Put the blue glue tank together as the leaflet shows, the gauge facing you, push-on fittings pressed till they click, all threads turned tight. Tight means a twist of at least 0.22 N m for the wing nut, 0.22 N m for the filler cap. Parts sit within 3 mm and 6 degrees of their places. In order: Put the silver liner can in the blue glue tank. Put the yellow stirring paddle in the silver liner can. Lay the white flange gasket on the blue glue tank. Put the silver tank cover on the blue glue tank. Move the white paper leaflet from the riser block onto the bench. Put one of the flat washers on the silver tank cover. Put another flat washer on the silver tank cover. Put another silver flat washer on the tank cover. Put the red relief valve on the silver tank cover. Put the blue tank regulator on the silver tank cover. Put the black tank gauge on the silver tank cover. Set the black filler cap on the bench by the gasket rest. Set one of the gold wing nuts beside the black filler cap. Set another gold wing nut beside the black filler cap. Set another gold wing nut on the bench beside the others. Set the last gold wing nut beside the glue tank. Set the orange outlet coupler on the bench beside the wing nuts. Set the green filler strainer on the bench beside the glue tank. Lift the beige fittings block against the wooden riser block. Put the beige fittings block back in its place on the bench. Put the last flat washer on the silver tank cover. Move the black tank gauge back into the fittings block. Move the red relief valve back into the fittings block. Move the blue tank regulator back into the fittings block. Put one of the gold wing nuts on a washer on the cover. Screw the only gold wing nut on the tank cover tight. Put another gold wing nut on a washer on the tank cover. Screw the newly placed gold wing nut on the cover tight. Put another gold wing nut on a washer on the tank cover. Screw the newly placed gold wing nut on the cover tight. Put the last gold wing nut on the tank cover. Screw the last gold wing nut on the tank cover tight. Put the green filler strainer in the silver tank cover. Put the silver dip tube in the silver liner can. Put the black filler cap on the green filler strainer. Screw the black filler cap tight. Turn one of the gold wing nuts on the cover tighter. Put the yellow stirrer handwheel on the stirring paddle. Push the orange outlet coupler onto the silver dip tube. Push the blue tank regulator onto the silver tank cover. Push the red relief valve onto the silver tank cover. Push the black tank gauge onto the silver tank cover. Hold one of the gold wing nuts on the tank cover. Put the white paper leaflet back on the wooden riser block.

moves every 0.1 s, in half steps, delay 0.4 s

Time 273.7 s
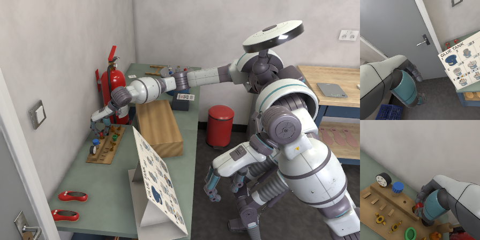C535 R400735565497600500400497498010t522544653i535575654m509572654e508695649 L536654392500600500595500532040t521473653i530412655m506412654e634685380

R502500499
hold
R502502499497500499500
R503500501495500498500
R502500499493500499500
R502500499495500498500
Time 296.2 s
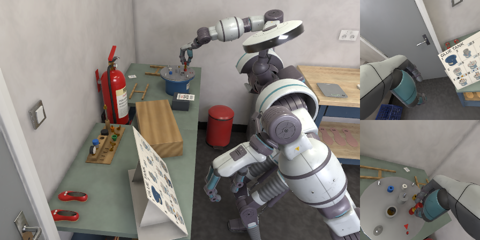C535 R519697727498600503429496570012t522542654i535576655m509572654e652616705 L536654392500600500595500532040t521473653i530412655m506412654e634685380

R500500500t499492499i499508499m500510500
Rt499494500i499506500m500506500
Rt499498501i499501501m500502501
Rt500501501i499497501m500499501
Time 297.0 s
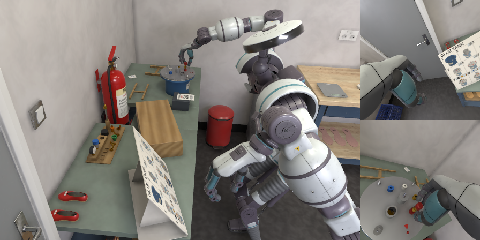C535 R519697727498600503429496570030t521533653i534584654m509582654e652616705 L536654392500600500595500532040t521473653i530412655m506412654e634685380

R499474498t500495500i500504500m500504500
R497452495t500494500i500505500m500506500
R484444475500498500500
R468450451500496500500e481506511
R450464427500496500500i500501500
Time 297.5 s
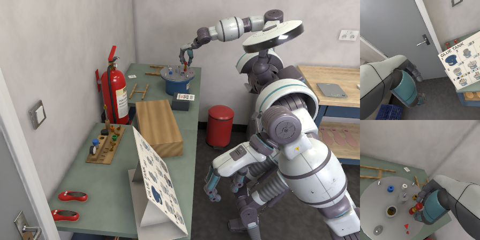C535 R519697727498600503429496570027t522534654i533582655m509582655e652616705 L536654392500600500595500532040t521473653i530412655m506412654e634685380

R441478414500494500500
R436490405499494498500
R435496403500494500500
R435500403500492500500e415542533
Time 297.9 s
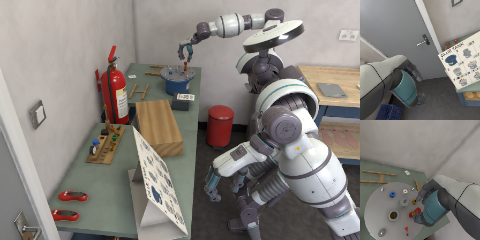C535 R517688723497600503428496570038t521529654i533586655m509587655e651615705 L536654392500600500595500532040t521473653i530412655m506412654e634685380

R436504405500492500500e408552532
R435506403497492499500e400558530
R435508403497490499500e392560523
R435512403499490498500e388572521
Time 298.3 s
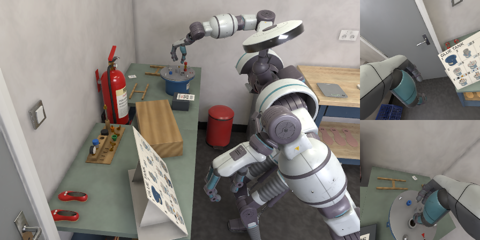C535 R503683703497600503426496567039t521528654i533587655m509588655e637619711 L536654392500600500595500532040t521473653i530412655m506412654e634685380

R436512405500490500500e383578512
R435512403500488500500
R436514405500488500500
R436516405500486500500
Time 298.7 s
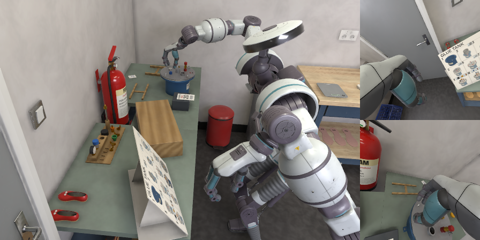C535 R492684686497600502422496563039t521528654i533587655m509588655e617630717 L536654392500600500595500532040t521473653i530412655m506412654e634685380

R438516404500486500500
R437516402499486498500e381576467
R437518402499486498500
R436516405500486500500
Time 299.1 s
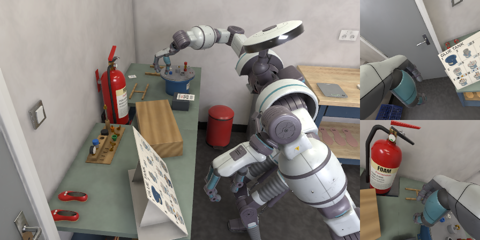C535 R477687664498600502417497556039t521528654i533587655m509588655e593648718 L536654392500600500595500532040t521473653i530412655m506412654e634685380

R438520404500484500500
R436518405498484501500
R438518404498484501500
R438520404500486500500e412534439
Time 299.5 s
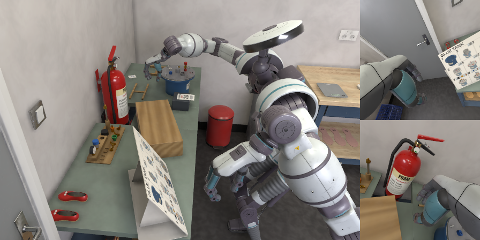C535 R464690644498600501412498547039t521528654i533587655m509588655e568664711 L536654392500600500595500532040t521473653i530412655m506412654e634685380

R438520404500486500500
R436520405500486500500
R437518407498486501500
R437520407498488501500
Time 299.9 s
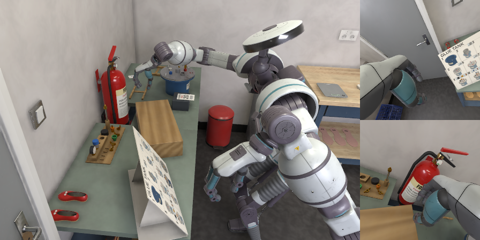C535 R451693624499600501407499537039t521528654i533587655m509588655e547675699 L536654392500600500595500532040t521473653i530412655m506412654e634685380

R439522406498488501500e434518427
R438522404499488503500e436510426
R438522404501490502500
R437522407501490502500
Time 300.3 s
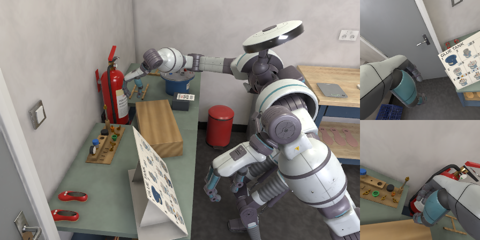C535 R440697607500600501404499529039t521528654i533587655m509588655e530681685 L536654392500600500595500532040t521473653i530412655m506412654e634685380

R437522407498490501500
R437526407498492501500
R437524407499494503500e455504415
R437526407499494503500e457500414
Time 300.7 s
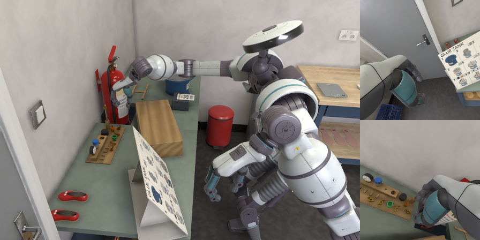C535 R427701588500600501402500521039t521528654i533587655m509588655e516684669 L536654392500600500595500532040t521473653i530412655m506412654e634685380

R438530408499494503500e462500414
R442538411498494501500
R445540416498494501500
R456546437499496503500
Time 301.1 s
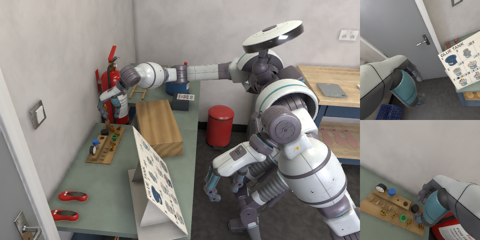C535 R413706566500600501401500514039t521528654i533587655m509588655e506686651 L536654392500600500595500532040t521473653i530412655m506412654e634685380

R473546463499498503500
R488530486
hold
hold
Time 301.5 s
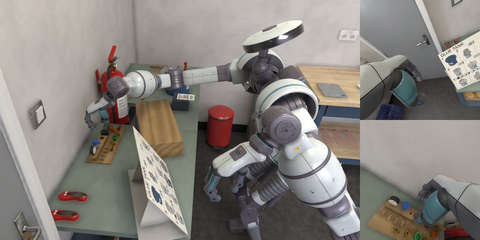C535 R401713547501600500400501510039t521528654i533587655m509588655e498686632 L536654392500600500595500532040t521473653i530412655m506412654e634685380

R501502502
hold
hold
hold
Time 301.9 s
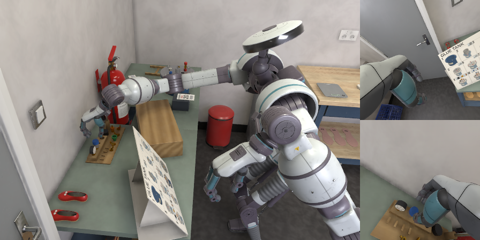C535 R397719542500600500400500509039t521528654i533587655m509588655e497688626 L535654392500600500595500532040t521473653i530412655m506412654e634685380

R499500503
hold
hold
hold
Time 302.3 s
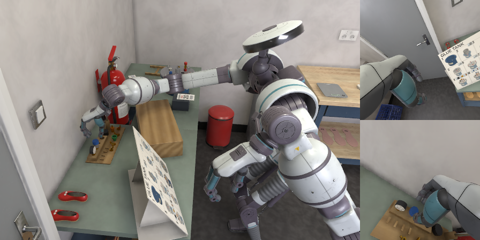C535 R397719542500600500400500509039t521528654i533587655m509588655e497689627 L536654392500600500595500532040t521473653i530412655m506412654e634685380

R499526498
R499550498e507518501
R499562498e508522502
R498546501
R500528500
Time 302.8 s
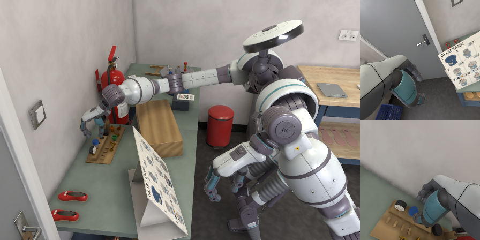C535 R397719542500600500400500509039t521528654i533587655m509588655e497689627 L536654392500600500595500532040t521473653i530412655m506412654e634685380

hold
hold
R502500499t500503500i500498500m500497500
Rt500507500i500495500m500494500
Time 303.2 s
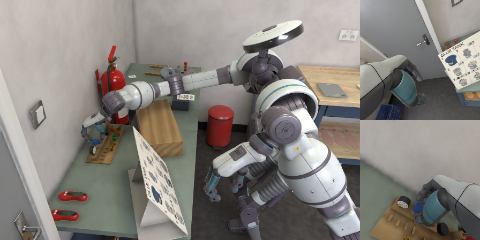C535 R397729542500600500400500509039t521528654i533587655m509588655e499692627 L536654392500600500595500532040t521473653i530412655m506412654e634685380

Ri500495500
Rt500506500i500495500m500494500
Rt500505500i500495500m500494500
Rt500500499i500495500m500499500
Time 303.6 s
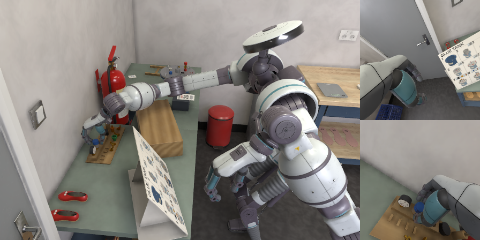C535 R397731542500600500400500509038t522529654i533587655m509587655e499693627 L536654392500600500595500532040t521473653i530412655m506412654e634685380

Rt500505499i500498500m500498499
Rt501511497i499497499m499496498
Rt501515496i499496498m499494497
Rt501511497i499496498m500495498
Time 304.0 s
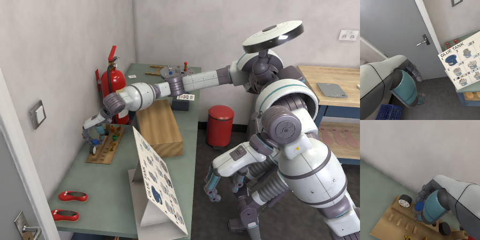C535 R397731542500600500400500509026t522534654i534581655m509581655e499693627 L536654392500600500595500532040t521473653i530412655m506412654e634685380

Rt501511497i500494498m500494498
Rt500511498
hold
hold
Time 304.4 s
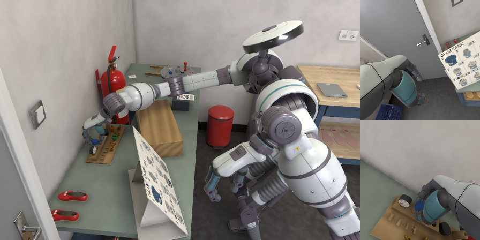C535 R397731542500600500400500509025t522535653i533580655m509580655e499693627 L536654392500600500595500532040t521473653i530412655m506412654e634685380

Rt501512497
hold
R500498500t501513497
Rm500493498
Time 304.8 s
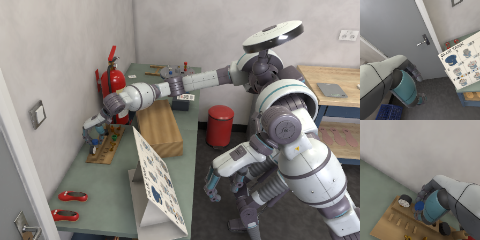C535 R397731542500600500400500509024t522536653i534580654m509580655e499693627 L536654392500600500595500532040t521473653i530412655m506412654e634685380

Ri498494499
R500498500
Rt501513496
R500494500t501514496i499493498
R501474502
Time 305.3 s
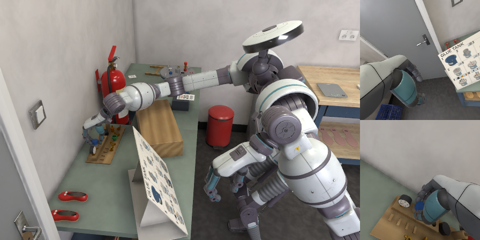C535 R397731542500600500400500509024t522536653i534580654m509580655e499693627 L536654392500600500595500532040t521473653i530412655m506412654e634685380

R506450506m499492497
R523436521500502500500t501515496
R546438541500504500500
R565448560500504500500e522490577
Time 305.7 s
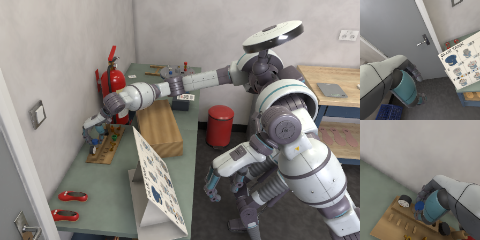C535 R397730542500600500400500509024t522536653i534580655m509580655e499693627 L536654392500600500595500532040t521473653i530412655m506412654e634685380

R577456574499506498500e530492588
R581462581499508498500e537494592
R580466584501508497500e539496588
R579468585501508497500e543494586
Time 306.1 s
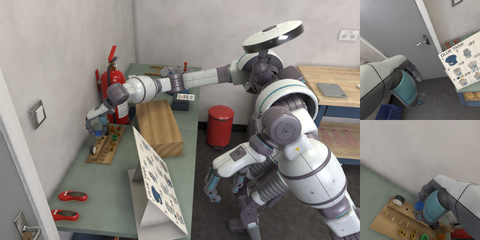C535 R403718547499600500401499511024t522536653i534580655m508580655e499690632 L536654392500600500595500532040t521473653i530412655m506412654e634685380

R579470585501508497500e546492584
R576470588501510497500e550492582
R577472590501512497500e551488579
R574470592501512497500e554486577
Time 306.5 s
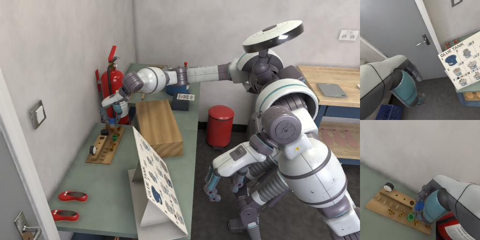C535 R417711562499600500401499515024t522536653i534580655m508580655e507689651 L536654392500600500595500532040t521473653i530412655m506412654e634685380

R573470590501512497500e556480577
R569470592501514497500e559476575
R568472595501516497500e564474574
R567470598501516497500e569472572
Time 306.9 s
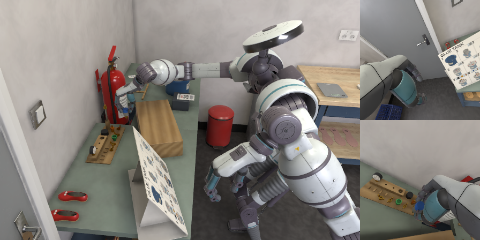C535 R435704582498600500403498523023t522536653i534580655m508580655e517688668 L536654392500600500595500532040t521473653i530412655m506412654e634685380

R566472599501516497500e574468571
R563472598501516497500e577464569
R562474600501518497500e583460568
R560472601501518497500
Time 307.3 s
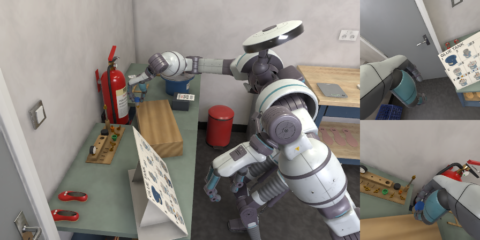C535 R449698600499600500405499532023t522536653i534580655m508580655e530683684 L536654392500600500595500532040t521473653i530412655m506412654e634685380

R557472603499516498500
R555474604499516498500
R552474606501516497500
R549474605502516499500
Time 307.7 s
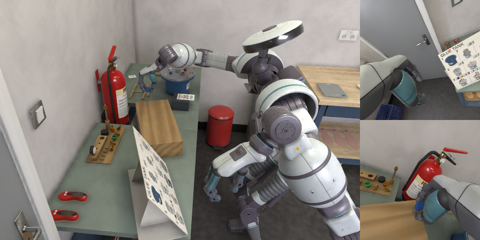C535 R462693620499600500410499543023t522536653i534580655m508580655e546676698 L536654392500600500595500532040t521473653i530412655m506412654e634685380

R547476606500514500500
R545478607500514500500
R543480611500512500500
R539482611502512499500
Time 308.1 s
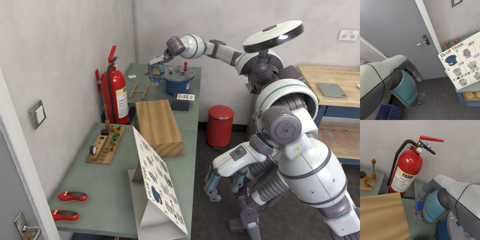C535 R472688639500600500415500552023t522536653i534580655m508580655e567665711 L536654392500600500595500532040t521473653i530412655m506412654e634685380

R537484612502510499500e612420504
R532488612500510500500i499492498m500492497e603428496
R528490617500508500500e595432491
R524498619500508500500e580442488
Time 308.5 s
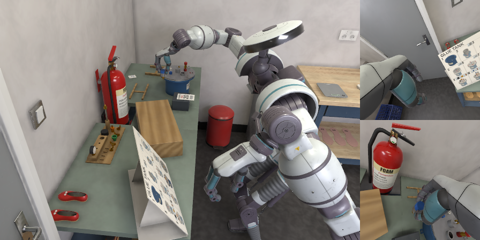C535 R482683664500600500420500561023t522536653i534580655m508580655e591648718 L536654392500600500595500532040t521473653i530412655m506412654e634685380

R521504616500508500500e568454487
R514518613501506502500e551470488
R509530603501506502500
R503540571
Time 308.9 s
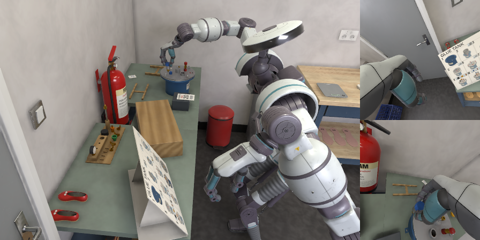C535 R488681684501600500424500565023t522536653i534580655m509580655e613632717 L536654392500600500595500532040t521473653i530412655m506412654e634685380

R502546537
R500534512502502499500
hold
hold
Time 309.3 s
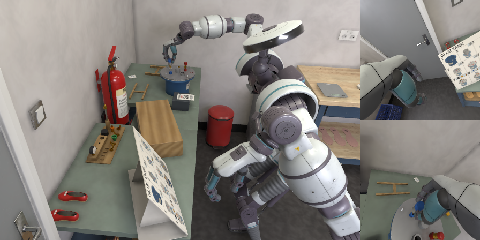C535 R491684707500600500427500569023t522536653i534580655m509580655e624625715 L536654392500600500595500532040t521473653i530412655m506412654e634685380

hold
R503502494
R506506490
R507508492
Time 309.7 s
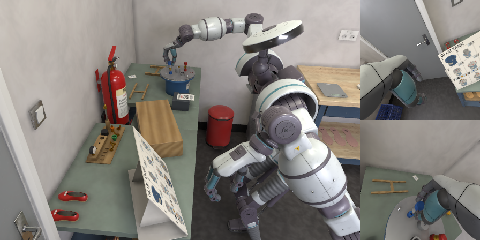C535 R491691713500600500428500570023t522536653i534580655m509580655e624625715 L535654392500600500595500532040t521473653i530412655m506412654e634685380

R504508498
R501508502
R499508503
R498508505
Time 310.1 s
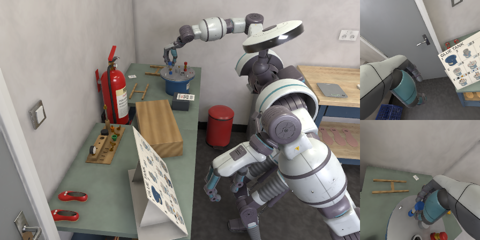C535 R492692711500600500428500570023t522536653i534580655m509580655e624625715 L536654392500600500595500532040t521473653i530412655m506412654e634685380

R499506503
R500508500
hold
R500510500
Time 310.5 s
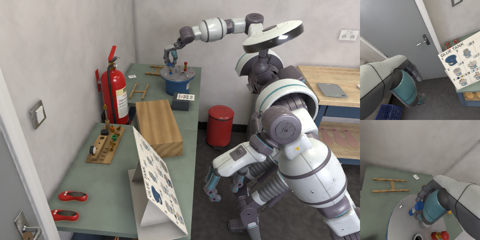C535 R492694711500600500428500570023t522536653i534580655m509580655e624624715 L536654392500600500595500532040t521473653i530412655m506412654e634685380

R500512500
hold
hold
R500500500
R500490500t500514496
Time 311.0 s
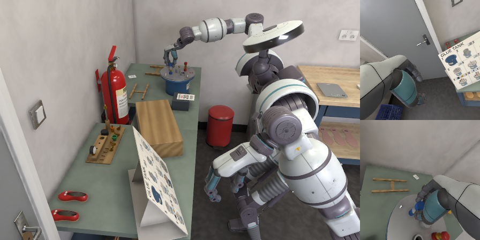C535 R492694712500600500428500570023t522536653i534580655m509580655e624624715 L536654392500600500595500532040t521473653i530412655m506412654e634685380

R500488500
hold
hold
hold
hold
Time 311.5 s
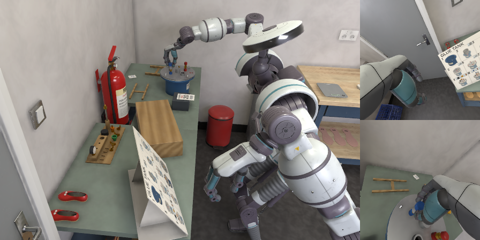C535 R492693712500600500428500570023t522536653i534580655m509580655e624624715 L536654392500600500595500532040t521473653i530412655m506412654e634685380

R496502502
R495504503
R497506504
R500506504
R500506504
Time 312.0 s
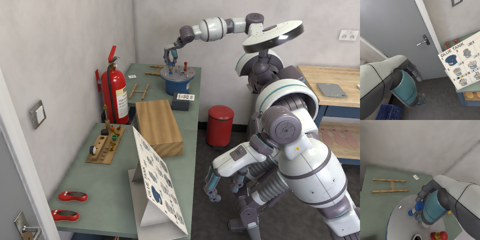C535 R492692711500600500428500570023t521536653i534580655m509580655e625624715 L536654392500600500595500532040t521473653i530412655m506412654e634685380

R499508503
R500508500
R499510498
hold
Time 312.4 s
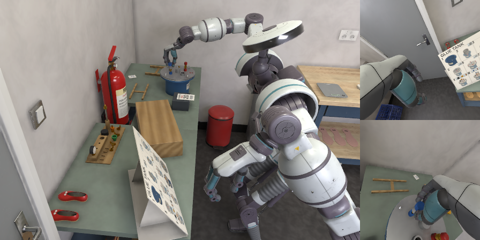C535 R491693712501600500428500570023t521536653i534580655m509580655e624624715 L536654392500600500595500532040t521473653i530412655m506412654e634685380

Rt501514497i498492498
hold
hold
R501500497
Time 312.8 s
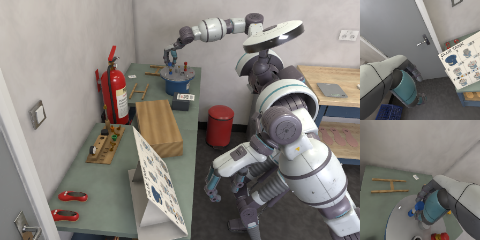C535 R491694713500600500428500570023t521536653i534580655m509580655e624624715 L536654392500600500595500532040t521473653i530412655m506412654e634685380

R500492496
R500490496
hold
R500498500
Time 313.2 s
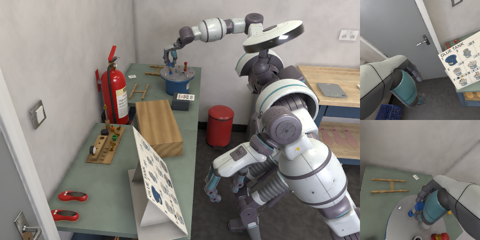C535 R491694712500600500428500570023t521535653i533579655m509579654e624624715 L536654392500600500595500532040t521473653i530412655m506412654e634685380

R499502503
R498504505
R498506505
R497508504
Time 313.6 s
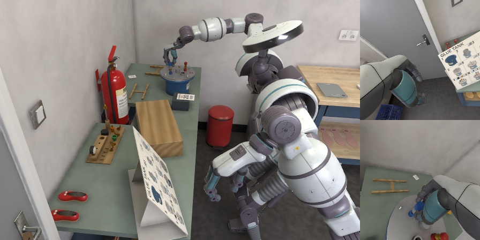C535 R491693712500600500428500570024t521535653i533579655m509579654e624624715 L535654393500600500595500532040t521473653i530412655m506412654e634685380

R499508503
R500508500
R501510497
Rt502515496m501494497
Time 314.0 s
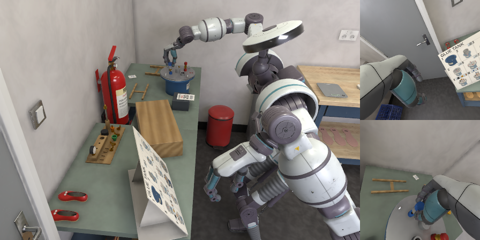C535 R491693713500600500428500570024t521535653i533579655m509579654e624624715 L536654392500600500595500532040t521473653i530412655m506412654e634685380

hold
R500510500
hold
R500508500
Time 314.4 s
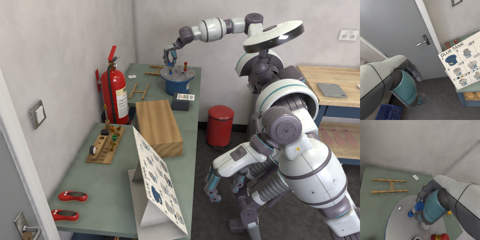C535 R491694713500600500428500570024t521535653i533579655m509579654e624624715 L536654392500600500595500532040t521473653i530412655m506412654e634685380

R501500497
R503490494e503506501
hold
R501492497
R502498499
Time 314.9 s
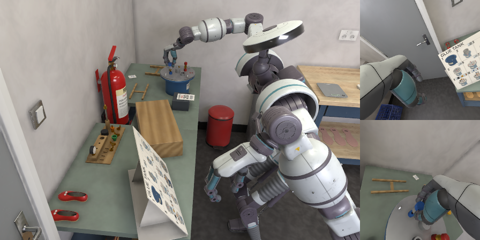C535 R491694713500600500428500570024t521536653i533579655m510579654e624624715 L536654392500600500595500532040t521473653i530412655m506412654e634685380

R502500499
R500504500
R499508503
R500508504
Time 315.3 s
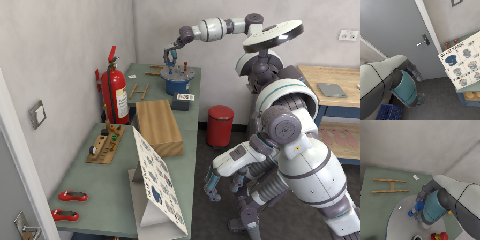C535 R491693712500600500428500570024t521536653i533579655m510580654e624625715 L535654392500600500595500532040t521473653i530412655m506412654e634685380

R500508504
R500508500i499492497m500494498
R499510498
hold
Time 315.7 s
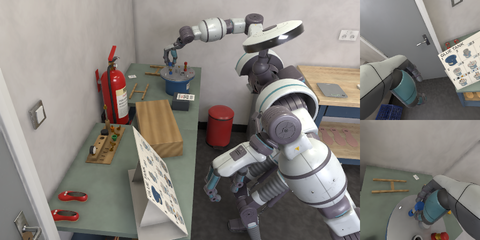C535 R491693712500600500428500570024t521536653i533579655m510580654e624625715 L536654392500600500595500532040t521473653i530412655m506412654e634685380

R500510500
hold
hold
R499498498
